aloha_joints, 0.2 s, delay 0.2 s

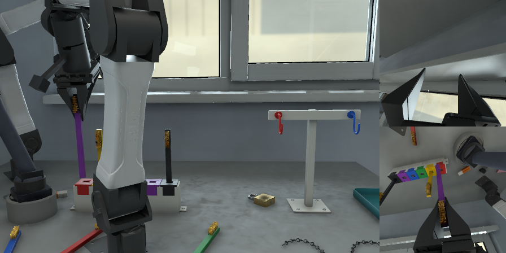R joints 86 -13 93 82 105 38, 92 -67 218, 27 28 -92, -71 70 0, 11. L joints 0 -12 76 84 89 6, 310 292 292, 52 -2 -85, -8 99 -7, 75. Camera -196 -756 308, 65 74 -16, 75 -66 -1
[-0.001, -0.207, 1.329, 1.474, 1.549, 0.105, 1.00, 1.506, -0.229, 1.631, 1.427, 1.825, 0.670, 0.15]

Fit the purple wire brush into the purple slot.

[-0.001, -0.207, 1.329, 1.474, 1.549, 0.105, 1.00, 1.209, -0.461, 1.783, 1.444, 1.735, 0.437, 0.01]
